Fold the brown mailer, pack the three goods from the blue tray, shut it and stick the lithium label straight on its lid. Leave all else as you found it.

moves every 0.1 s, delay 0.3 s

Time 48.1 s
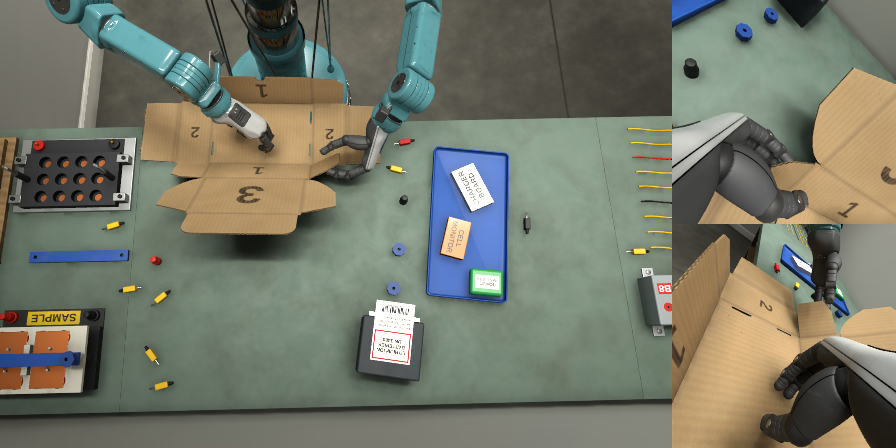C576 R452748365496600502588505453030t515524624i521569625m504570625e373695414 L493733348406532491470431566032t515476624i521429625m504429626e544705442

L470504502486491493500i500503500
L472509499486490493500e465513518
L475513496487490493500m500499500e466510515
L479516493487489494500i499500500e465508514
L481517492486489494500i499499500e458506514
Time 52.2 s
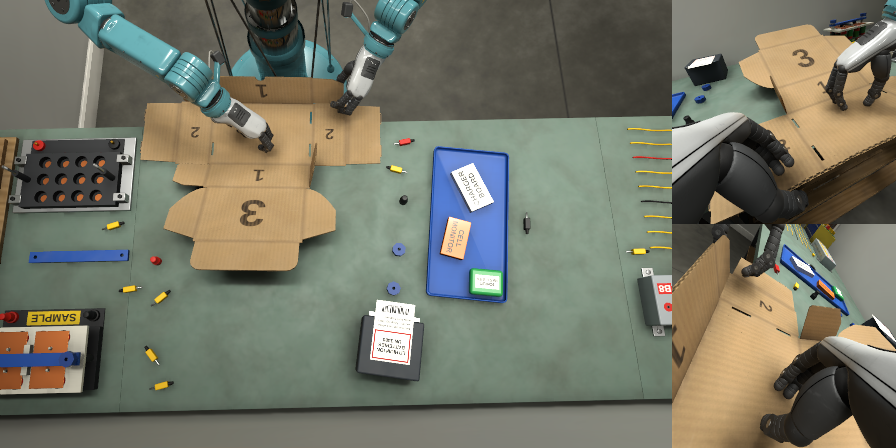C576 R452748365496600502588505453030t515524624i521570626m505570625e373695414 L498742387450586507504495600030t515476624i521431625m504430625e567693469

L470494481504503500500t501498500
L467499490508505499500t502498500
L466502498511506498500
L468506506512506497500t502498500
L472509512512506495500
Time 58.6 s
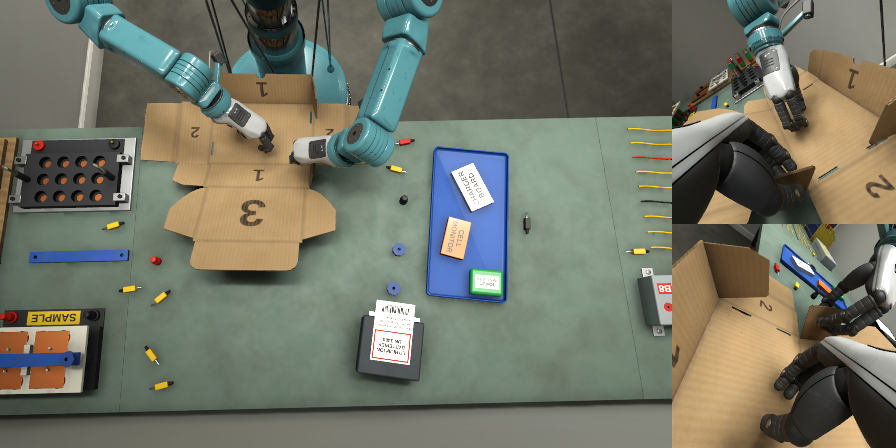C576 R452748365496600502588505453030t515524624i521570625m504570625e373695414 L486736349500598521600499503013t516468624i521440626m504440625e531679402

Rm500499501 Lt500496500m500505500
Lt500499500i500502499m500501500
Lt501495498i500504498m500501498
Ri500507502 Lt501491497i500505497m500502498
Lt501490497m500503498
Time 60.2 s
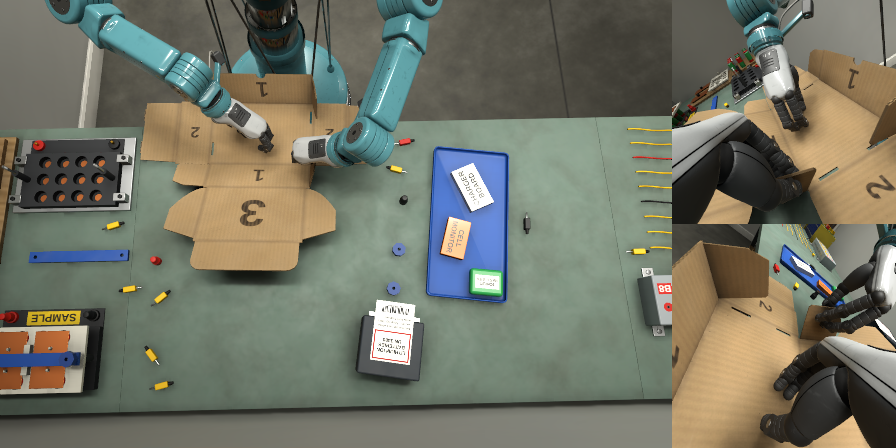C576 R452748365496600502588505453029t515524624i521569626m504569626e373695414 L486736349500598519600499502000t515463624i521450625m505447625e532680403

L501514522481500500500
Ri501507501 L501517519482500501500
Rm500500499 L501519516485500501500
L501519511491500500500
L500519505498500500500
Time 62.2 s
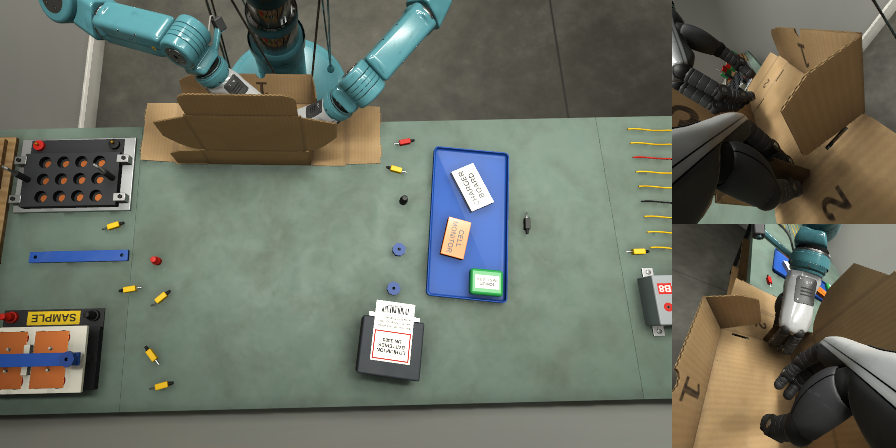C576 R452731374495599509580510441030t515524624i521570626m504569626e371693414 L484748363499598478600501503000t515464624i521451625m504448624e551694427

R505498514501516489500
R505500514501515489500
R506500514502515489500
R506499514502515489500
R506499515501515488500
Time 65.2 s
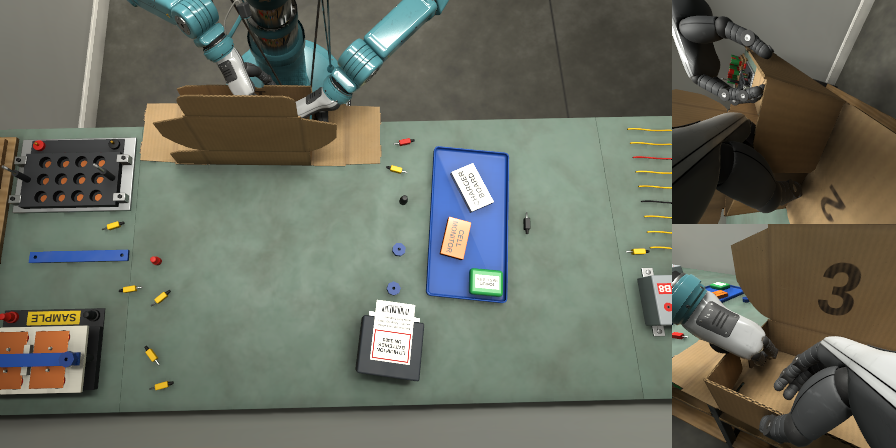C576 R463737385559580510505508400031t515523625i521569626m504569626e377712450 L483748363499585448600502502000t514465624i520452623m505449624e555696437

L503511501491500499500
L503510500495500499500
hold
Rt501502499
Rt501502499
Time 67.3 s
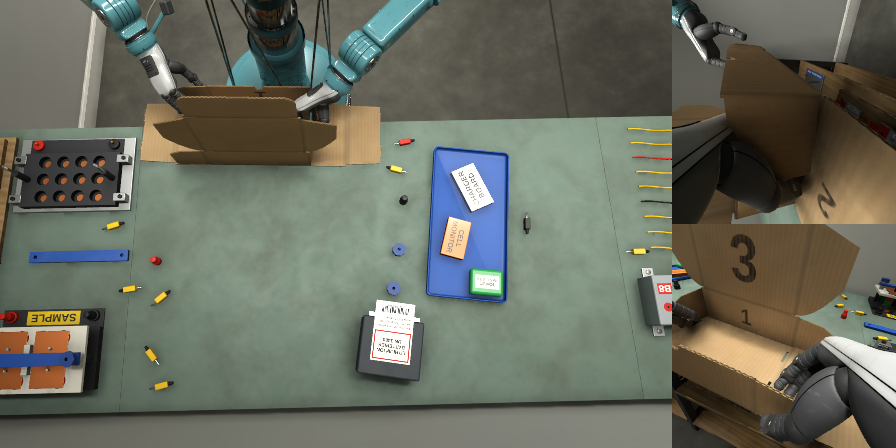C576 R418740388551585507503506400030t515524625i521569626m504569626e340693460 L484748363499572431600503501000t514464624i520451624m505449624e556699446

R523500470502498500500
R530500477504497500500t500502500 L501509501
R535501485507496500500
R536502496510495502500t501503500
R535503506513493504500t502503499
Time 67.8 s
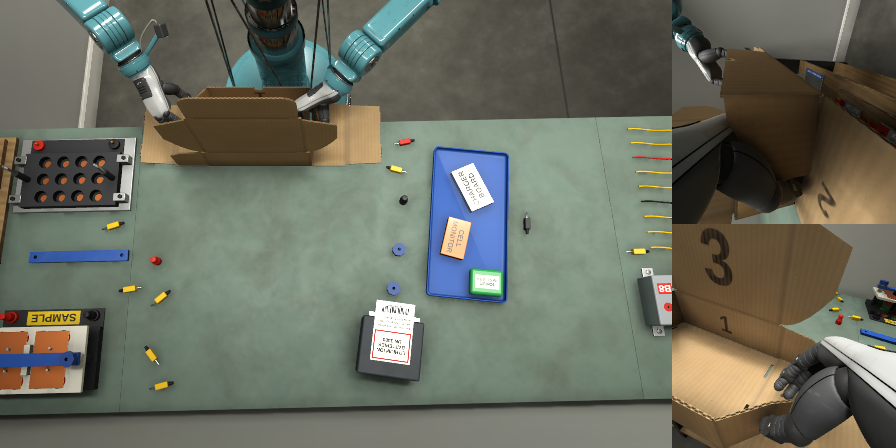C576 R419740375550586508503507400031t514523625i521569626m504569626e344695449 L484748363499572431600503502000t514464624i520451624m505449624e556699446

R530504514514493506500
R524504518514493507500
R511502511507496504500t502500500
R494499493496502498500t502499500
R478497483488506494500t501498501
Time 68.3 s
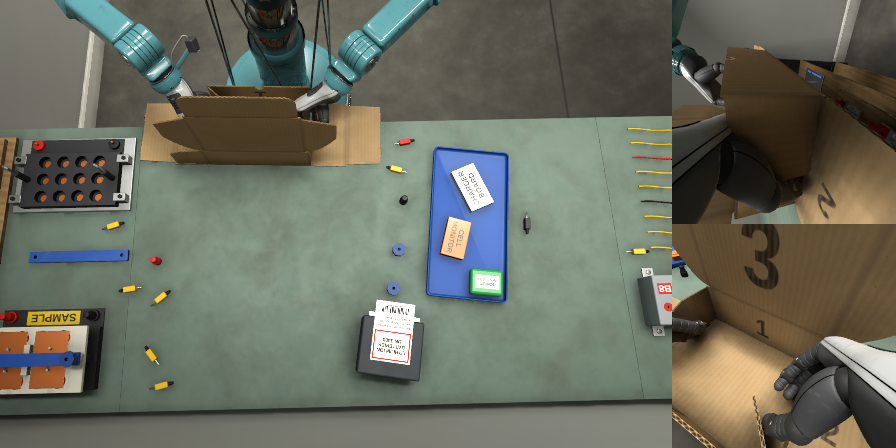C576 R435741375544585529512526404028t514526624i521569626m504569626e358700434 L484748363499572431600503502000t514464624i520451624m505449624e556699446

R468497483485508493500
R462497488486507495500t500498501
R456496491490506498500t500499500
R452495490494504500500t499499500
R451495485t499500500
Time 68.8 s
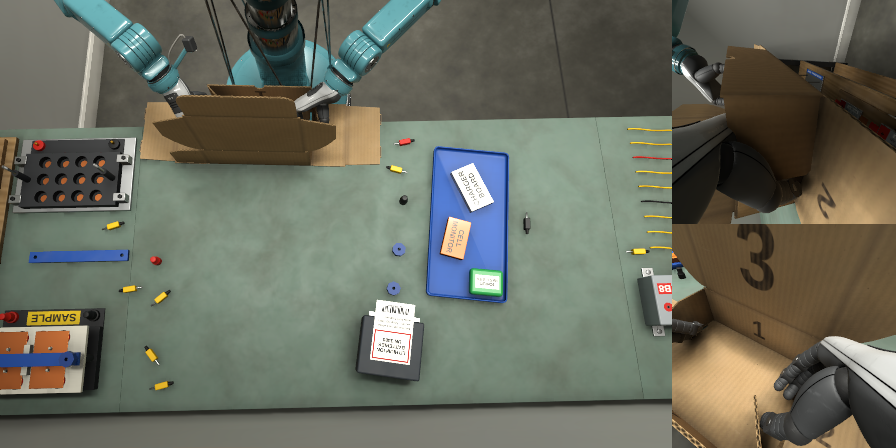C576 R431741372547585522510519402029t516525624i521569626m504569626e354699438 L484748363499572431600503501000t514464624i520451624m505449624e556699446

R456496478500500497500
R467498468502498491500
R480501463503498487500
R492502462503498486500
R507502474502499488500
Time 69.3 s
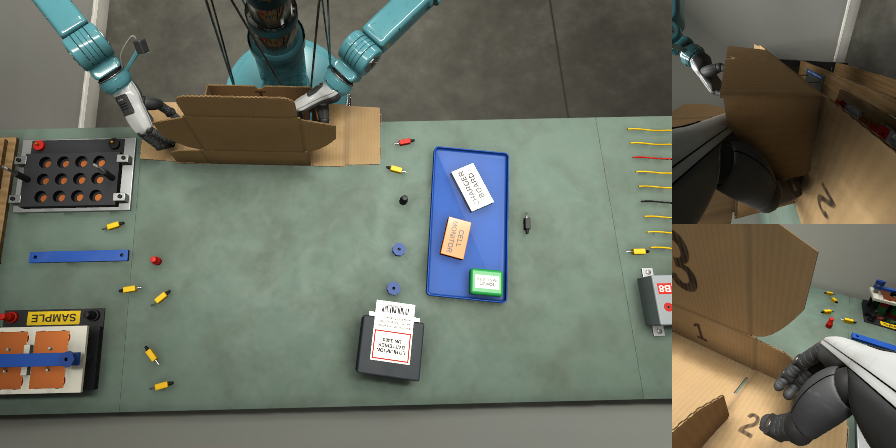C576 R406738364552585511505509401030t515524625i521569626m504569626e339688442 L484748363499572431600503501000t514464624i520451624m505449624e556699446

R522504493500500494500
R526505513499501500500 Lt501491498i500505499
R519503527498502504500
R514502532496504505500
R518502532493506505500
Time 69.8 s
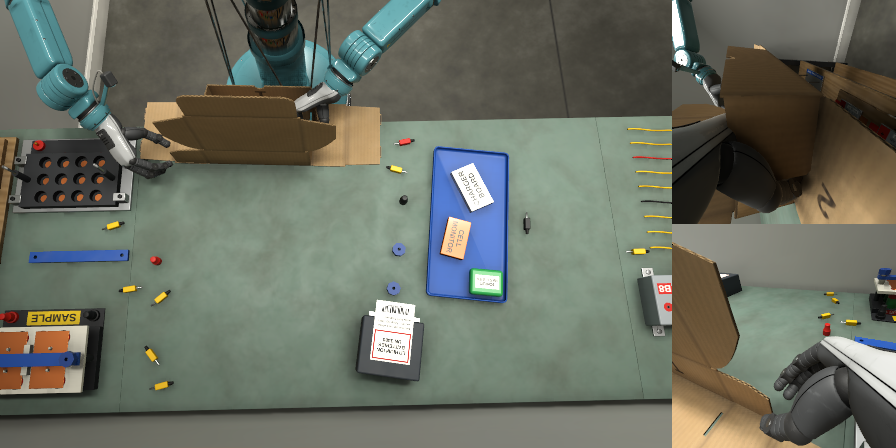C576 R408739352566574514509511401030t515525625i521569626m504569626e345691435 L484748363499572431600503501000t514464624i520451624m505449624e556699446

R526502527491507505500
R532502521489508505500
R535502513487509506500
R537502506486508508500i501497499 Lt502490496i500503498
R535503497487508510500i502495499
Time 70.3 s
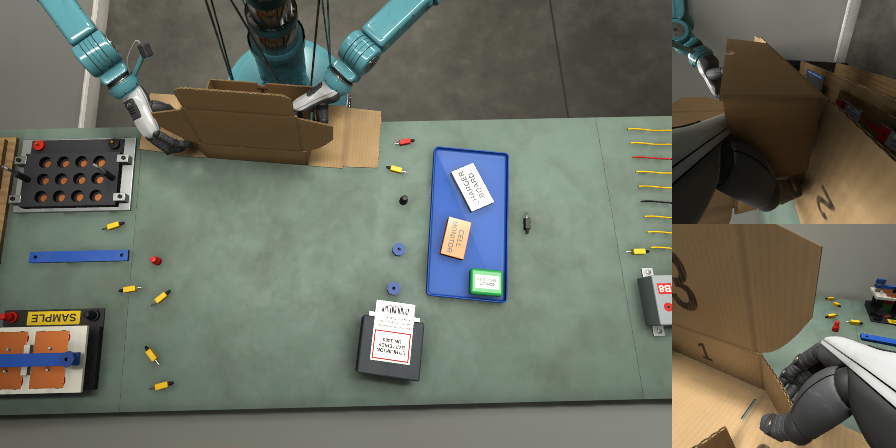C576 R417740366561580502500502400030t515525625i521570626m504569626e344695447 L483748363499572431600503501000t514464624i520451625m505448624e556699446

R529503490487508510500
R524503485487507510500
R521503482487507509500e543511503
R511501489493503505500t500500499i500501500e518504498
R496500505504497498500i500502501e483496496
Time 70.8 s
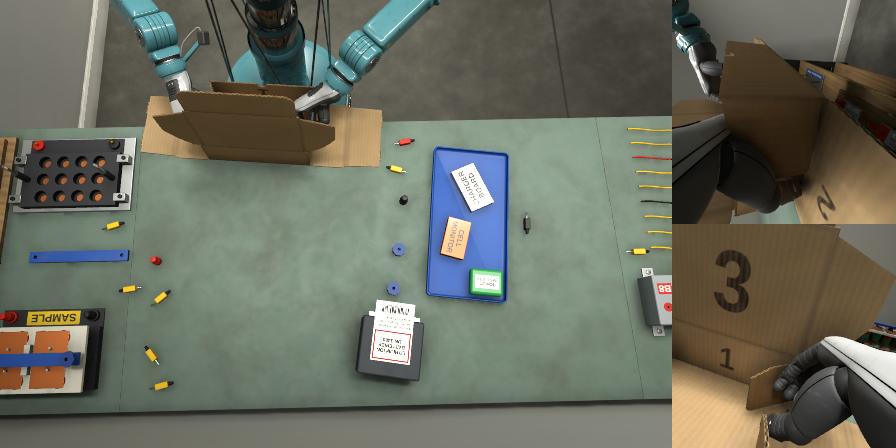C576 R432741366547584474486478403029t515524625i521567625m504569626e369711461 L484748363499572431600503501000t514464624i520452624m505449624e556699446

R481499515512493492500m500502500e456488493
R474499516515492489500e445482490
R474498510515491490500t500500501i499501500e444476483
R477497504515490491500
R479496501516489492500
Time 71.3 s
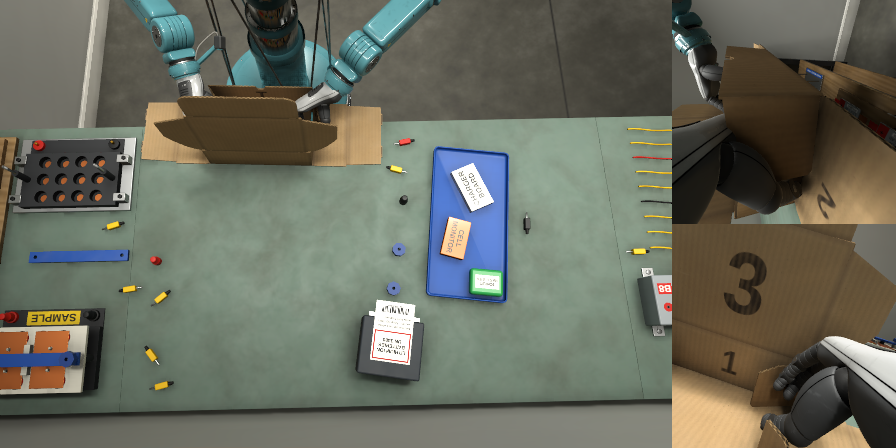C576 R432741366547584473487477404029t515525624i522569626m504569625e365709459 L484748363499572431600503502000t514465624i520452624m505449624e556699446

R479497500516488493500
R479497501515488493500
R481497504514489492500
R484497510512491488500
R486498517508493484500
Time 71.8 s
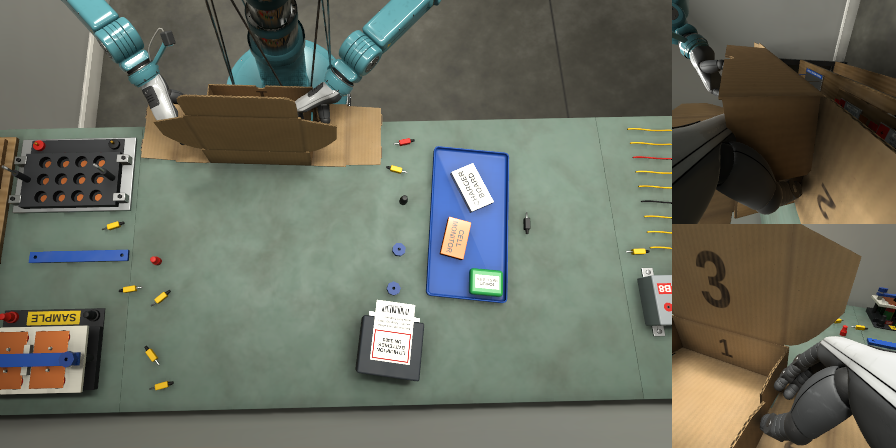C576 R422739369560580503502502400030t515525625i521570626m504570625e346697448 L484748363499572431600503502000t514465624i520452624m505449624e556699446

R487499522505495481500
R487500524504496480500
R490500519503497484500
R496500509501499491500
hold
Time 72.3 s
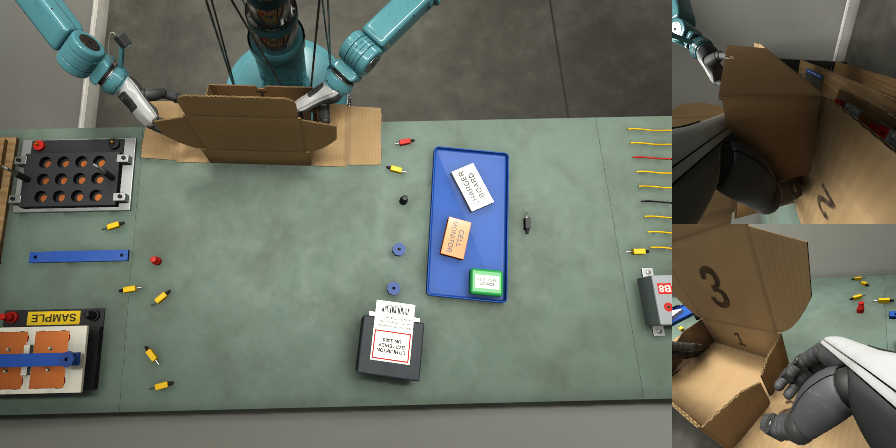C576 R414738377574563525519516403030t515525625i521570626m504570625e335684446 L484748363499572431600503501000t514465624i520452624m505449624e556699446

R501500500
hold
hold
Rt500496501i500505501m500496498
Rt500485502i498517502m501483486
Rt500472500i496526500m502474467
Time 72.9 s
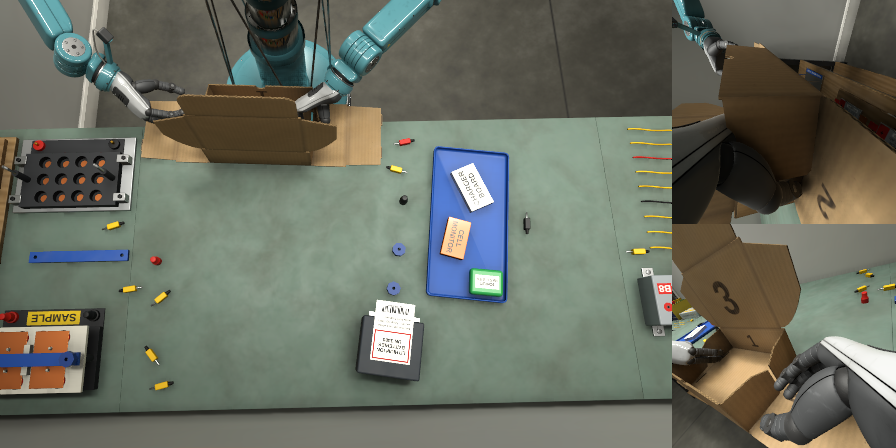C576 R412737382582551528523515404030t515525625i521570626m504570625e335686451 L484748363499572431600503501000t514465624i520452624m505449624e556699446

Rt500469498i495527498m502481461
Rt500476496i496520496m501492469
Rm501499480
hold
Ri500503499
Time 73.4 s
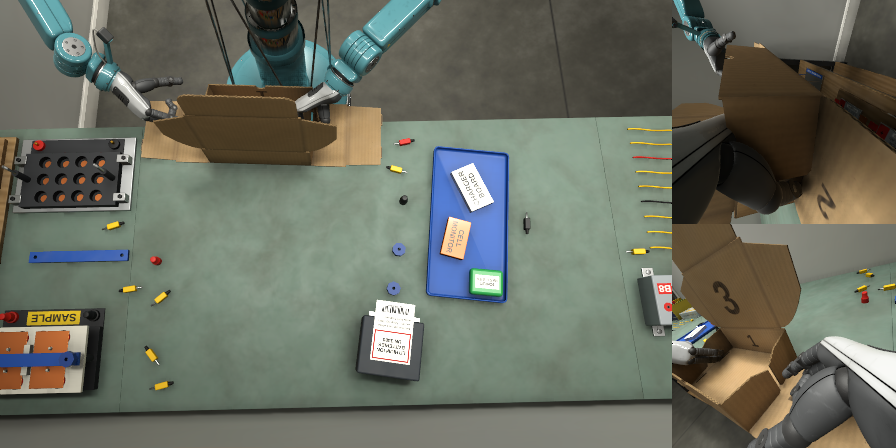C576 R412737382582551528524515404061t515496625i516599626m506544589e335686451 L484748363499572431600503501000t514465624i520452624m505449624e556699446

hold
hold
R500504511499504495500t500504502i500498501 L501506501
R499508522497508490500t501513502i500492502 L501504501
R499511528496510487500t501517501i500488501 L501502501499501500500i500503499m500502499
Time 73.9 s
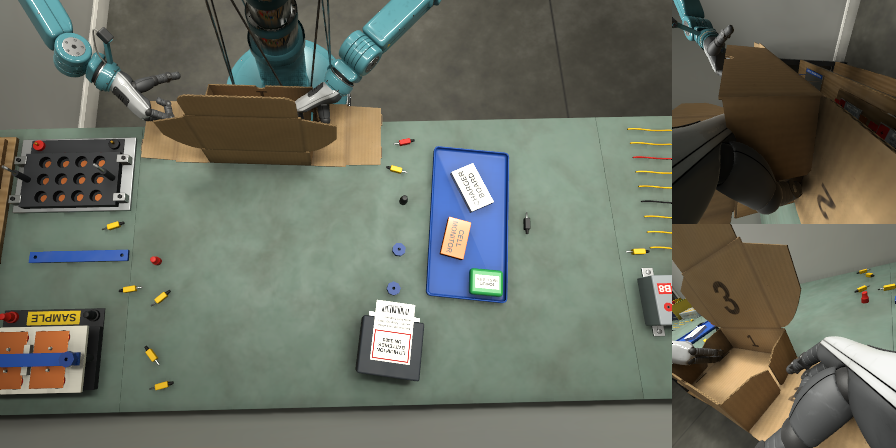C576 R412737382582551528524515404072t515488623i515605624m506544575e335686451 L484748363499572431600503501000t514465624i520452624m505449624e556699446

R498511528496510487500i500488500 L501500501499502500500
R498512528497511487500t500511500i500490500 L499500500
R499512529497511487500i500489500 L496501500
R499511529496510487500t500507500i500494500 L494502499499500500500
R499511527496510487500t500505500i500496500 L494502499
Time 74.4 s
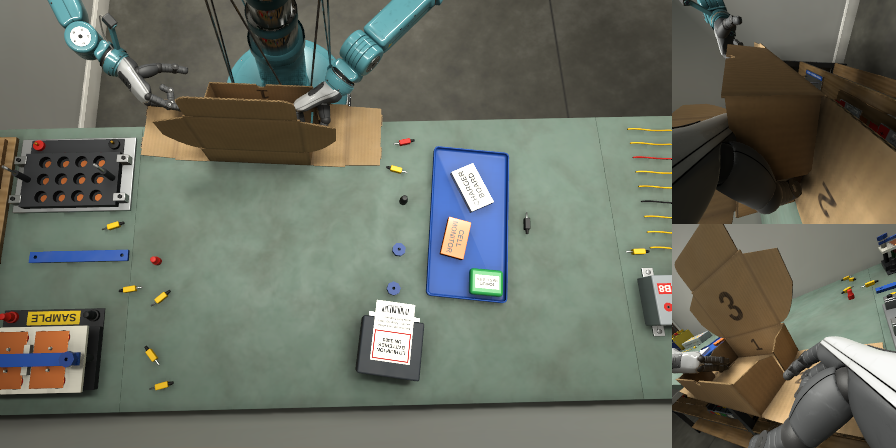C576 R412741394594534511510506401047t516505624i515590625m506544575e342694473 L484748363498572430600502500000t514464623i521451624m505449624e557698446

R499513522496511488500t499500500 L494502499499500500500
R499515516495513490500t500503500i500495500m500500499 L494502499
R499518507494515493500t500501500i500498500 L494502498499500500500t501491498i500506498
R499520499494517495500t500502500i500498500 L493502497
R499521493494517496500t500507500i500494500m500500498 L493502497499500499500
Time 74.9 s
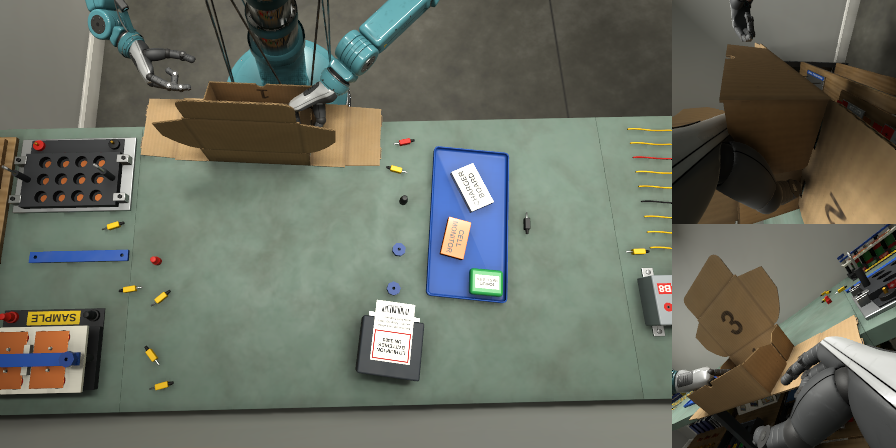C576 R411746405599514492492499400037t515511624i515583626m506544575e358700490 L481747363498571430600503500000t515464623i521450625m505449624e555700446

R499520492494516496500t500501500i500498500m500499500 L494503497499500499500
R500513495496511498500i500501500m500500501 L495503497
Rt500497500 L495503497499500500500
L496505498
L498507499
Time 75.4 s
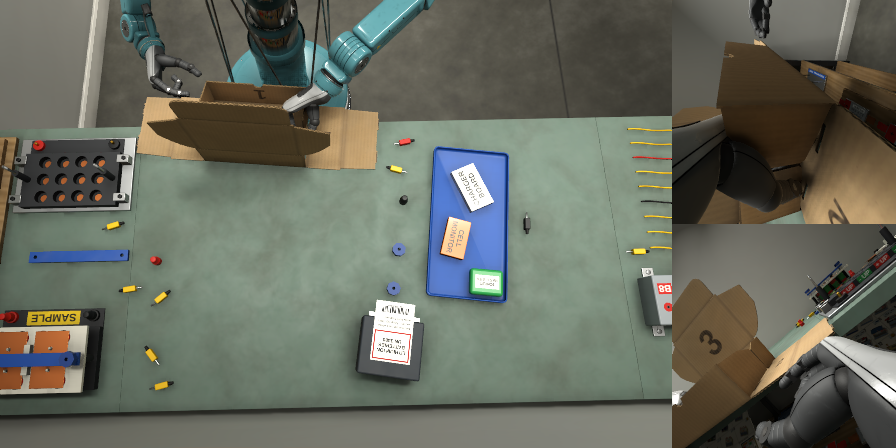C576 R410755403593503463464490407030t515516624i515577626m506543573e380707491 L478747362498570428600502500000t515464624i521450625m505450624e552702445

L500509499
L500511500
Lm500500501
hold
hold
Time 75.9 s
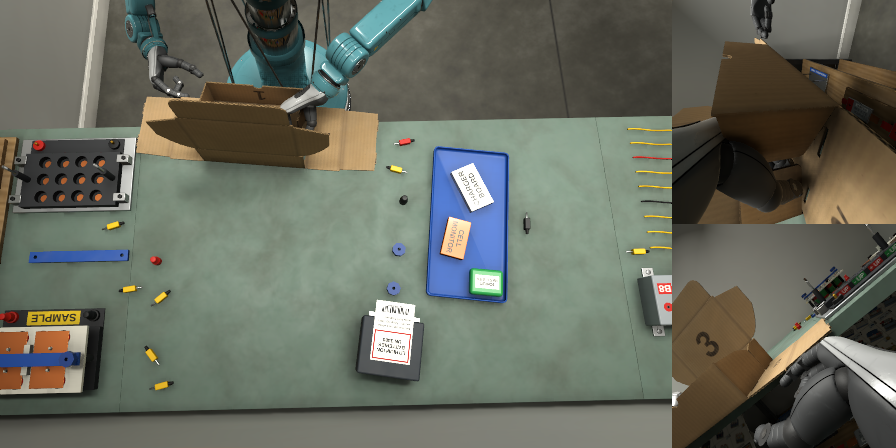C576 R410755403592503462462490408034t515513624i515580626m506544574e382708491 L477747361498569427600503500000t515465624i521451625m505450623e551702445

hold
hold
R499501498
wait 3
R501501492500501500500
R502501485500503500500
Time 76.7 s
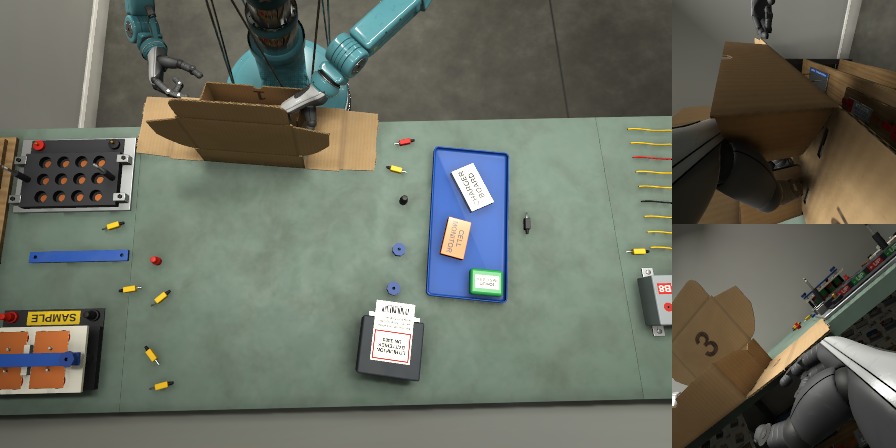C576 R410756403592503462462490408034t515513624i515580626m506544574e382708491 L476748361498569427600503500000t515465624i521451625m505450624e550702445

R503500482499504500500e504504491
R503498484498503501500
R501491489494501503500
R501484494490500505500
R502481494487498508500
R503482491486497510500
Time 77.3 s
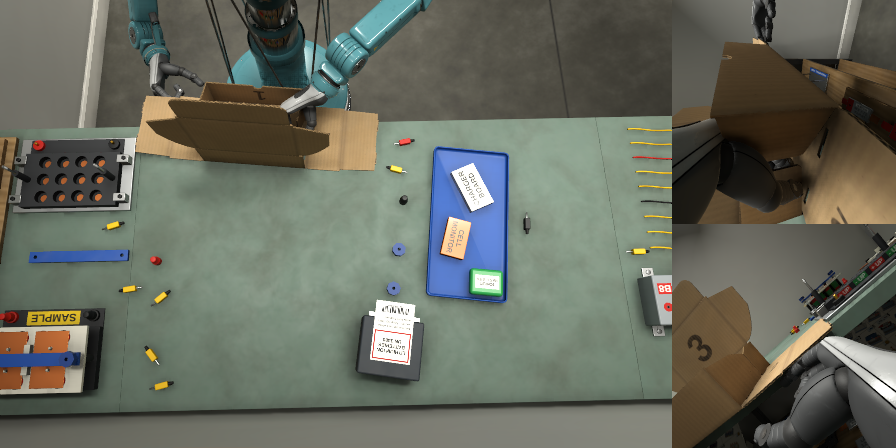C576 R411755396590503458458487410034t515513624i515580626m506544574e384710487 L476748361498569427600503500000t515465624i521451625m505450624e550702445

R504484487485496510500
R505486486484495510500
R505486486484494510500i500502500
R504485487485494511500
R503483489486493511500
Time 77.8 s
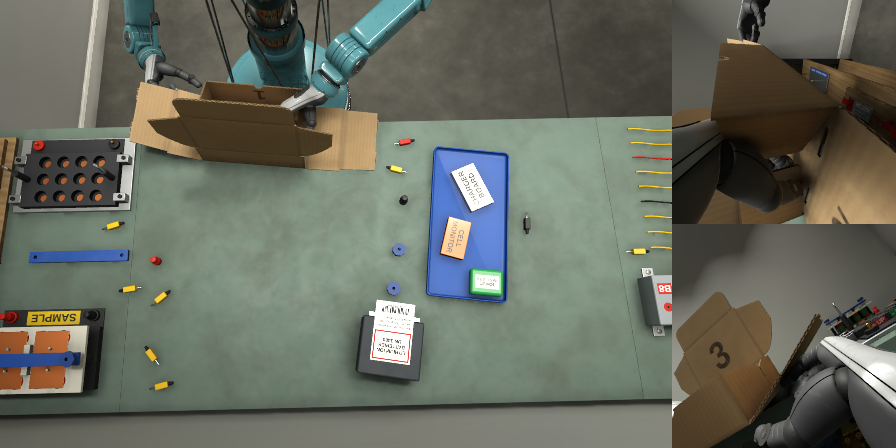C576 R412747393591506460465463414033t515513624i515579625m506544574e384710485 L476747361498569427600503500000t515465624i521451625m505450624e550702445

R503481490486493511500i501504500
R504481491487492512500 L502513500
R506482492489491513500e481498493
R509483494492491515500e479496495
R510484495493491516500e480495496
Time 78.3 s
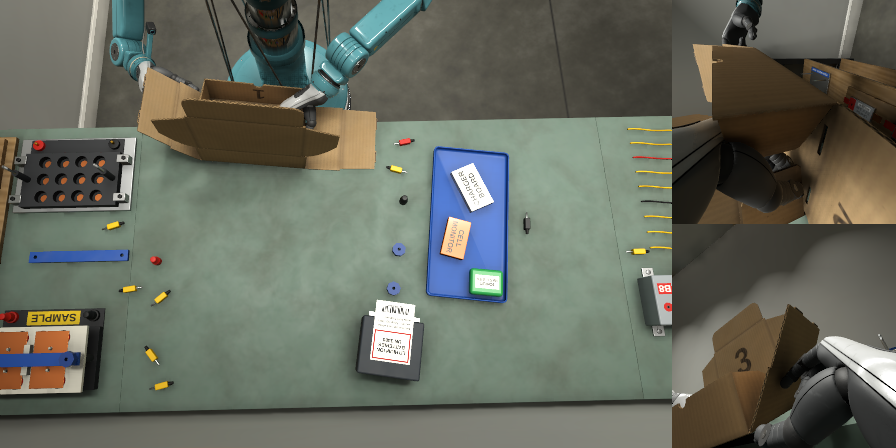C576 R414739388593514467483437425033t515513624i515579625m506544574e380712478 L476747361497568427600504499000t515466624i521451625m505450624e551702445

R511484495493491515500e481495494
R511485495493491515500
R510487495493491516500
R510491495494492516500i500500501
R510494495494493516500
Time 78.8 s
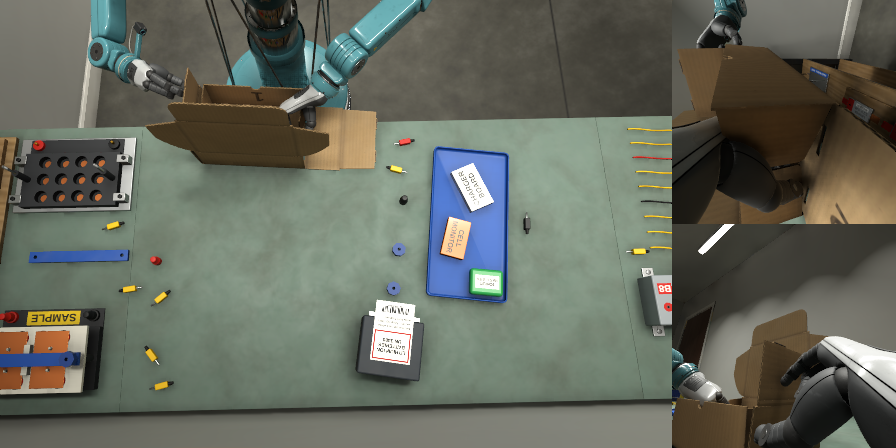C576 R419730385591536479516424437034t515513624i515581625m506544574e369709473 L476748361498569428600503500000t515465624i521451625m505450624e550702445

R510497495494493517500
R510499495495493517500i500501500
R511499496495493517500
R510500496496493518500
R509501496497492518500
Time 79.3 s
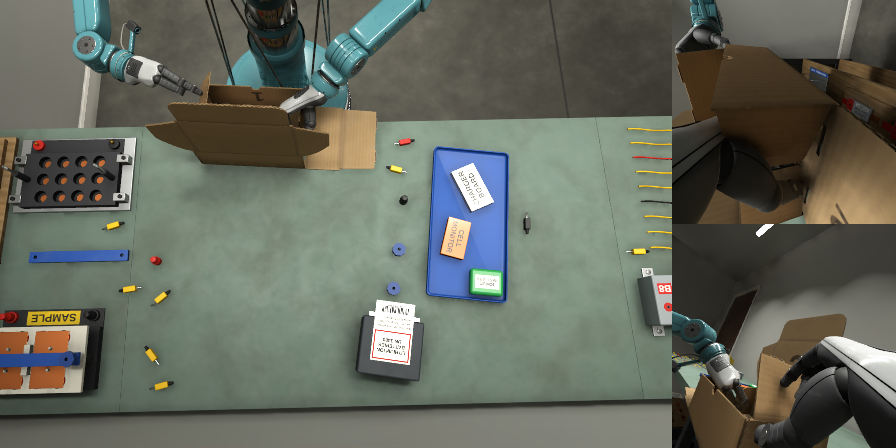C576 R423727383579560486546427450034t515513624i515580626m506544574e359706467 L476748361498569428600503500000t515465624i521451625m505450624e550702445

R508502496498492518500i500501499
R508503496498492517500
R508505496497492517500
R508507495497491517500
R507509495498490516500
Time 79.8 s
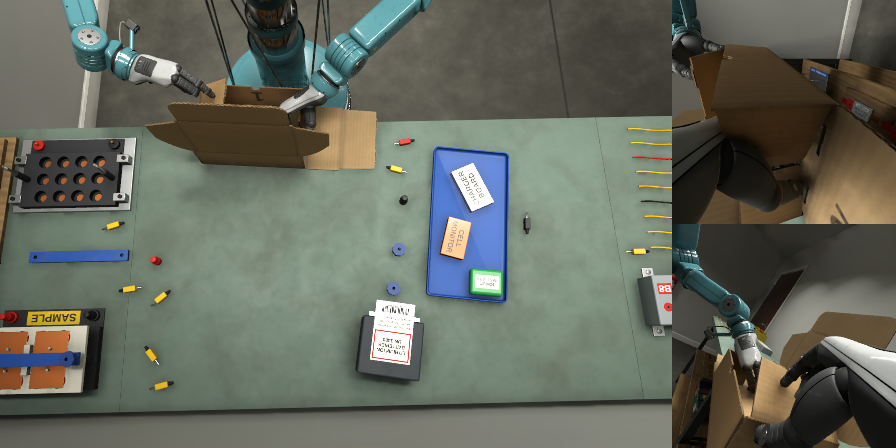C576 R426728382560579490571441461034t515513624i515580626m506544574e353703459 L476748361498569428600503500000t515465624i521451625m505450624e550702445

R506510495498490515500
R504508497499493510500i501501501
hold
hold
Ri500499500
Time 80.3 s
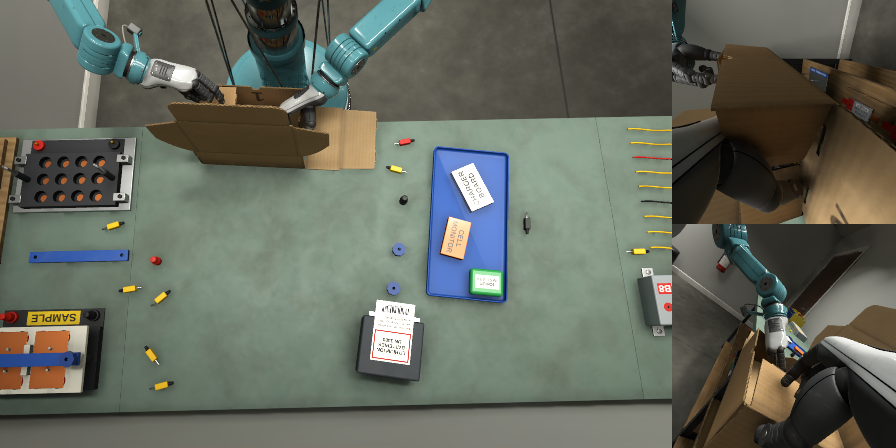C576 R429732380537593494590463477034t515513624i515581625m506544574e351700446 L476748361498569428600503500000t515465624i521451625m505450624e550702445

Rt500501500
R500501498500499501500t501512499i501489499m500500498
R500502496500498503500t502525496i502476496m500500497
R500503495500497505500t503537490i504464490m500500497
R501502495500496505500t502536489i503470490m500500497
R503502494500495504500t502537487i502478491m500500497
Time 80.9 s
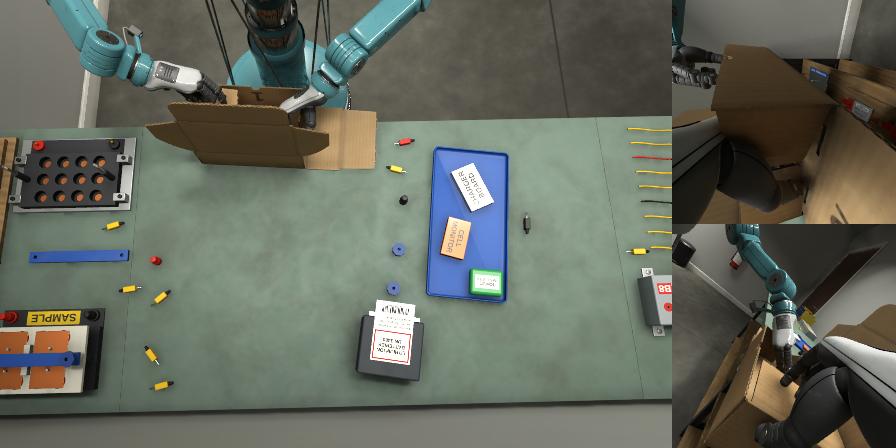C576 R429733380533594495592467480030t516515624i516578625m506544573e352700444 L476748361498569428600503500000t515465624i521451625m505450624e550702445

R503501494500495504500t502535487i502485494m500500497
R503501494500496504500t502535487m500500497
R504501494500496504500i503486494m500500497
R505502494500496505500t501533486i501485493m500500497
R504503495500497505500i500484493m500500497
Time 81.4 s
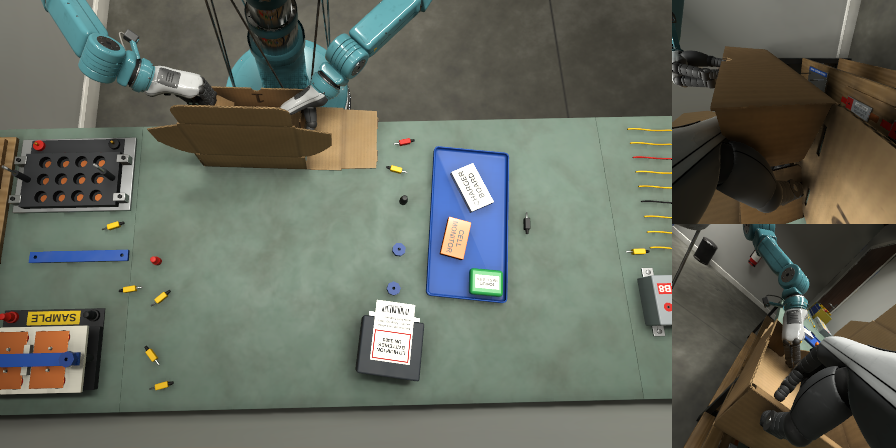C576 R427734378524597497596476487006t518528623i518555621m507544569e352698439 L477748361498569427600503500000t515465624i521451625m505450624e550702445

R504504496500498505500t500533485m500500497
R503504497500499505500m500501498
R503505498501500506500t499531486m500501498
R502506499501500506500i497485492
R501507499501500506500
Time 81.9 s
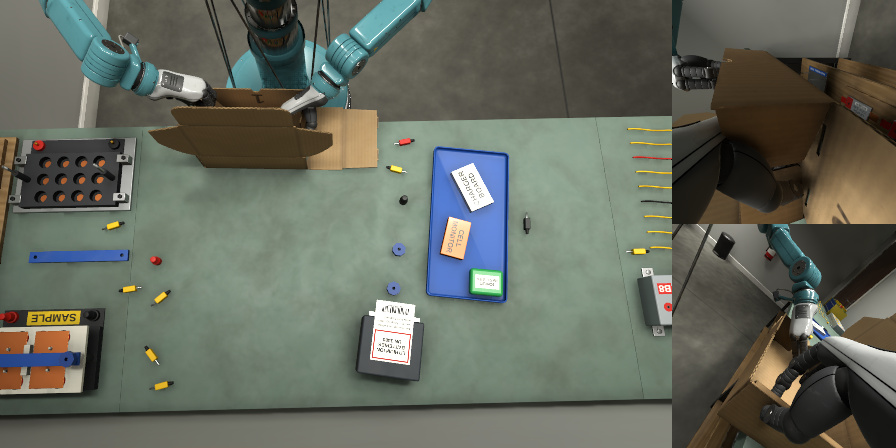C576 R426735377515599499598485492002t521531623i523553621m507544564e354697433 L477748361498569427600502500000t515466624i521452624m505450624e550702444

R500509499500500506500
R499509498500500506500
R498510497500500505500t500529487i501483492
R497512497501500505500
R496513497501500506500
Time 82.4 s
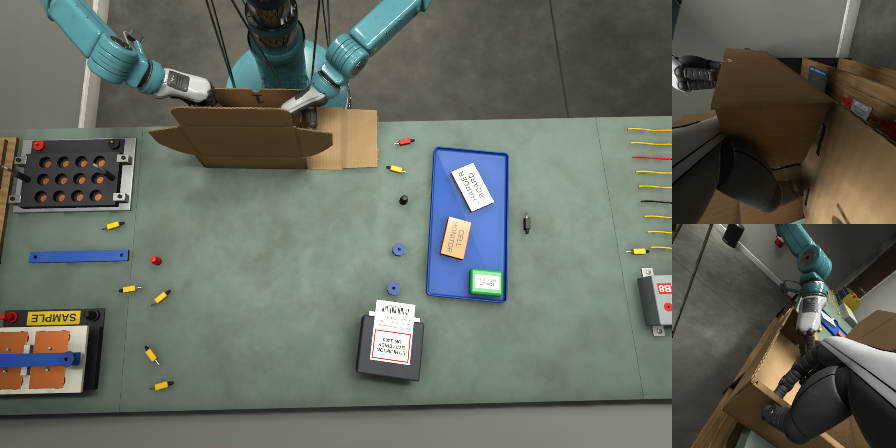C576 R426736377505600499599495491002t519532622i519554621m507545562e355696431 L477748361498569427600503500000t515466624i521451625m505450624e550702444

R494514497501500507500
R493515497501500507500
R492516497501501506500
hold
hold
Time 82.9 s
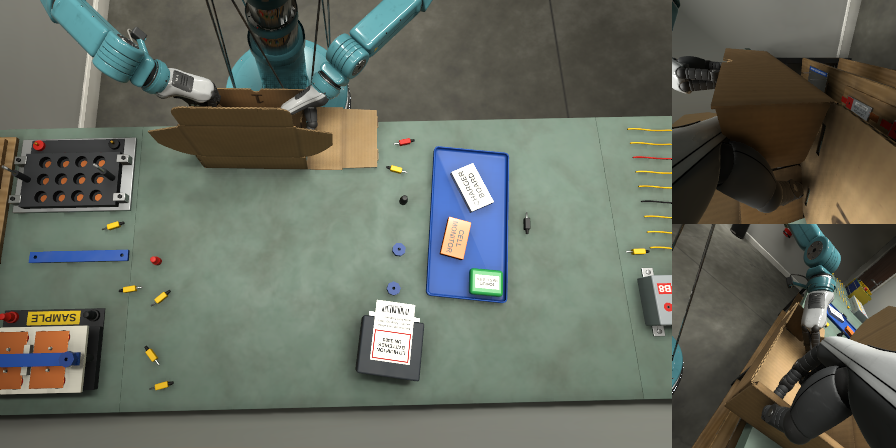C576 R426736377498600500600502492003t519532622i519555621m507545562e356696428 L477748361498569427600503500000t515466624i521451625m505450624e550702444

hold
R492515498500500499500
R491515498500500495500
R491515498500501493500
R492515498500501493500
R492514498500500492500
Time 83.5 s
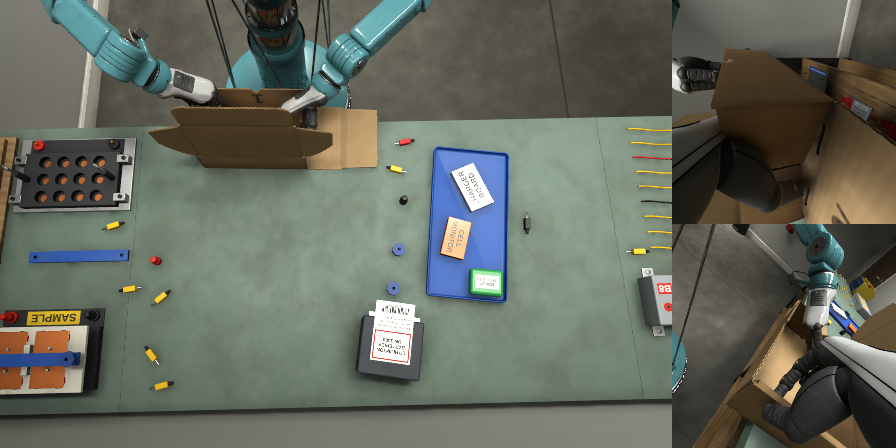C576 R426736377497600500600503492002t519533622i519556621m507545562e356696428 L477748361498569427600503500000t515466624i521451625m505450624e550702444

R492514497500500492500
R493514497500501492500i502477489
R494514498499501492500
R494514498499501492500
R494514497499500493500
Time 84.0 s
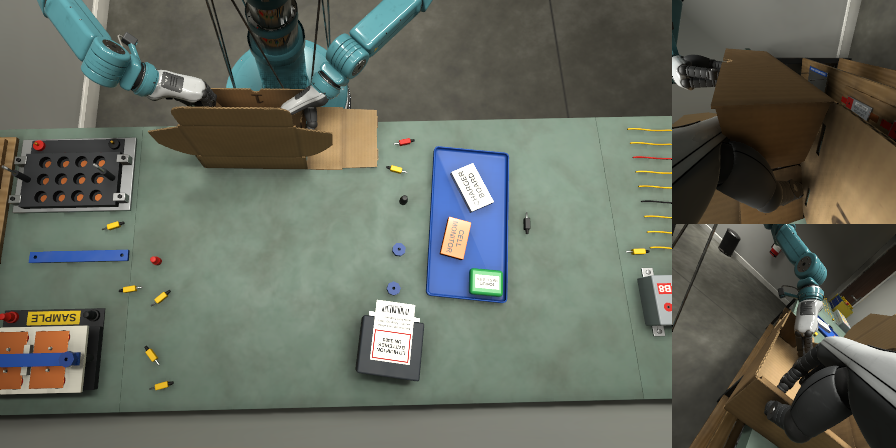C576 R425736377516599499598484492000t519537621i518560623m507545562e352697434 L477748361498569427600503500000t515466624i521451625m505450624e550702444

R495513497500500496500t501521490
hold
hold
R498512497500501502500
hold
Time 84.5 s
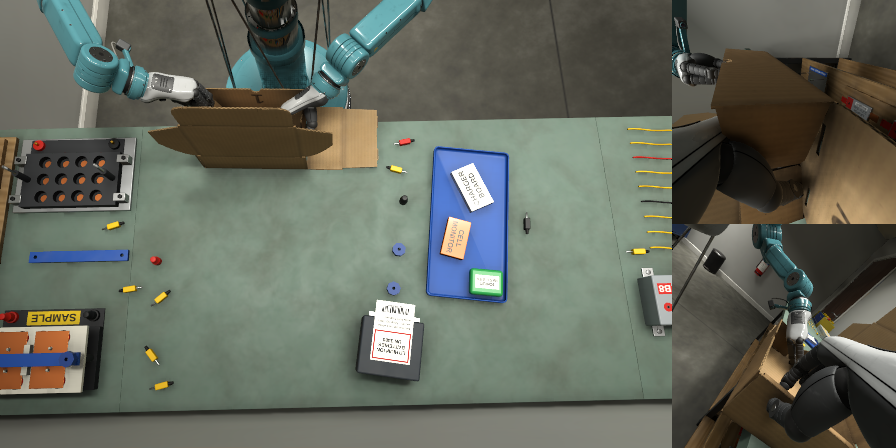C576 R424737378529596498595471493000t518540619i518562623m507545562e352698438 L477748361498569427600503500000t515466624i521451625m505450624e550702444

hold
R499513497501501508500t500515495i502479492
R500513497501501514500t500505498i500493498
R501514496502500518500t500499500i500501500
R502514497502500518500i500501500
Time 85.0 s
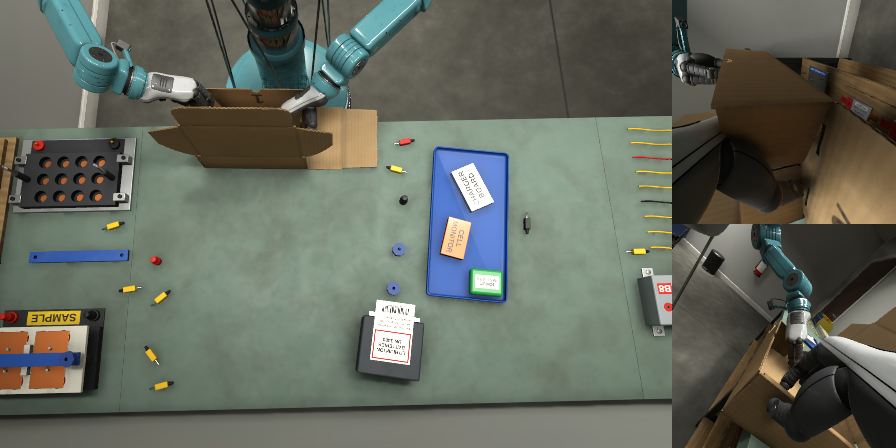C576 R424737378529596498595471492000t518540619i518562623m507545562e352698438 L477748361498569427600503500000t515466624i521451625m505450624e550702444

R502510498502501518500t500498500i501499500
R502506499501501516500i500498500
R500504499501500511500t500498500m500500501
hold
R498503499i500496499
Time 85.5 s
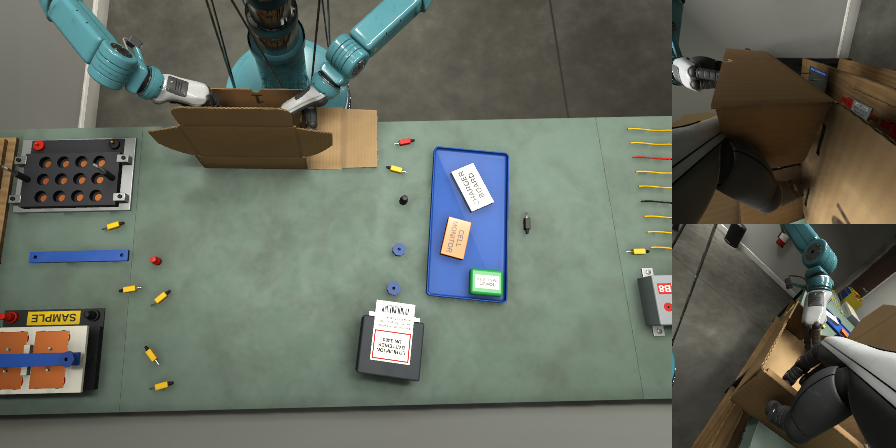C576 R425740377503600500600497492005t518537620i517568624m507545562e354696430 L477748361498569428600503500000t515466624i521451625m505450624e550702445

Ri501495499
hold
Ri501494499
Rt500501500
Rt497495504i498504501m500498511
Ri498505501
Rt498497502i499498500
Rt500501500m499501504
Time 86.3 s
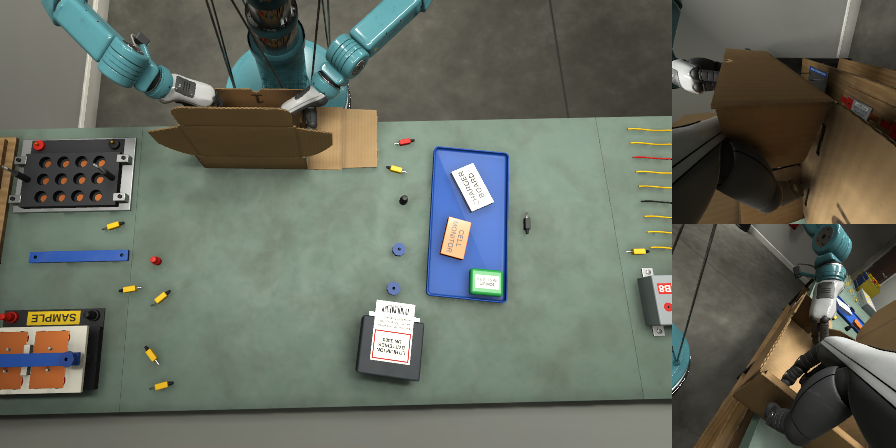C576 R425740377494600501599506492007t518535620i518568624m507545563e356696428 L477748361498569428600503500000t515466624i521451625m505450624e550702445

Rt500503499i500492499
Rm500502502
Rm500501502
Rt500501500i500494499
hold
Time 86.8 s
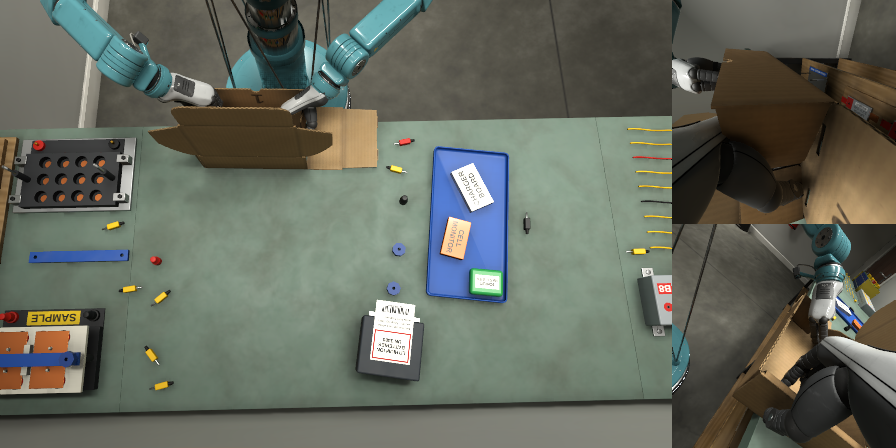C576 R425739377494600500599506492010t516532623i516571625m506542569e356696428 L477748361498569428600503500000t515466624i521451625m505450624e550702444

Rt500501500
Ri500494499
hold
Rt500501500
hold
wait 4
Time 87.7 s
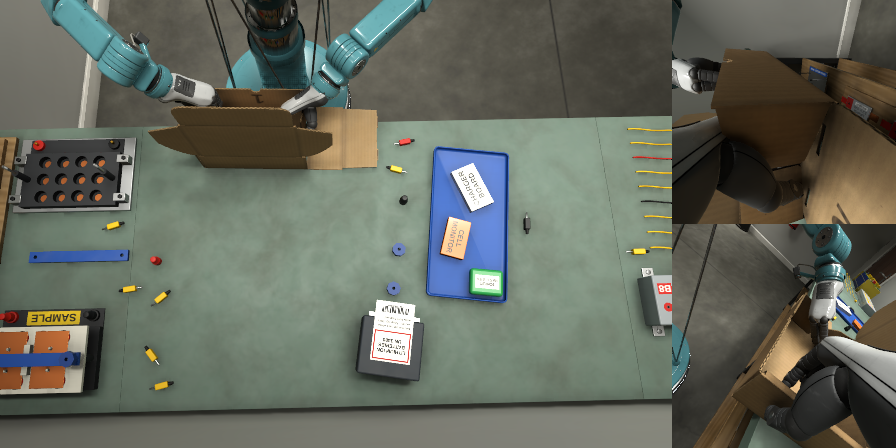C576 R425739377494600500599506492007t516534623i515569625m506543568e356696428 L477748361498569428600503500000t515466624i521451625m505450624e550702445

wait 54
R497503499500501499500
R497502499500501497500
R496502499500500496500t500501500i501494499
R496501499500500495500
R496501499500500494500
R496502499500500492500
R496502499500500490500
R495502499499501490500t500501500i501494499
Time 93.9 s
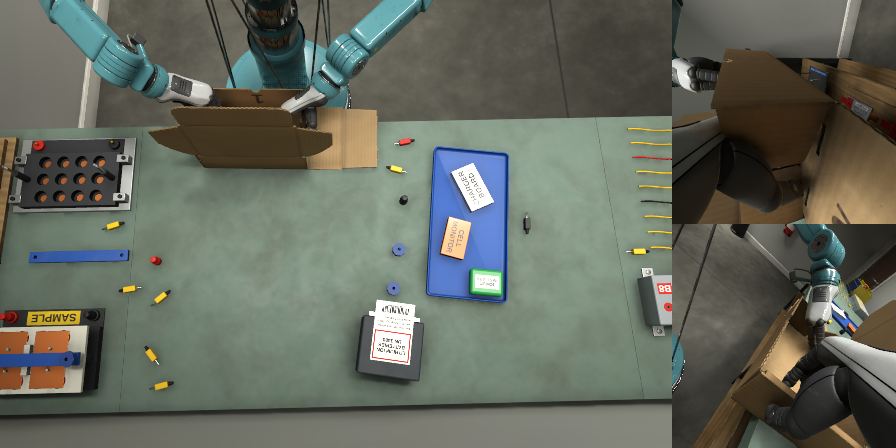C576 R425739377501600500600499492006t516535623i516568625m506543570e354696430 L477748361498569428600503500000t515466624i521451625m505450624e550702445

R495503500499501490500t500502500i501493499
R496503500499500491500t500503499i501491498m500500499
R496503499500500491500t500505499i501490498
R496503499500500491500t500506498i500489497
R496502499500500494500t501506498i501489497
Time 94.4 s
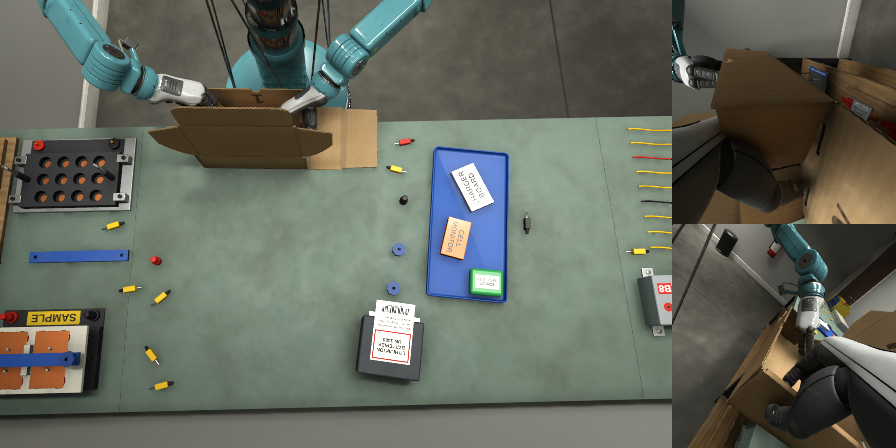C576 R424739377516599498598484492006t516535623i516568625m506544570e352697435 L477748361498569428600503500000t515466624i521451625m505450624e550702445

Rt500507498i501488497
Rt501508498i502487497
Rt501508497i502486496m500500499
Rt501510497i502484495
Rt501511496i502482494
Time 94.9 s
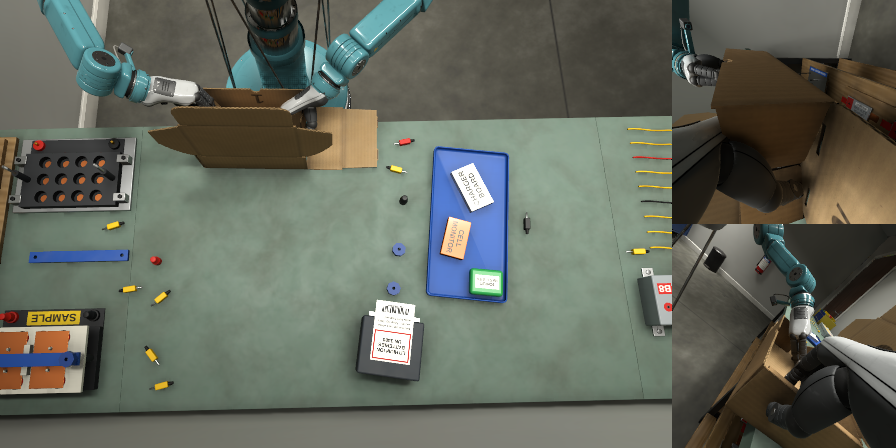C576 R424739377527596498596473492002t516538623i516566625m506544569e352698437 L477748361498569428600503500000t515466624i521451625m505450624e550702445

Rt501512496
Ri502481494m500500499
Rt502513495i503480493
R499502499500501503500t501507498i502489497
R500502499501501509500t501500500i501500500m500500501
R502503499501500514500t500499500i500501500m500500501
R503504499502500517500t500498500i500501500
R503504499502500517500t500498500i500501500
R503504499502500517500t500497500i500502500
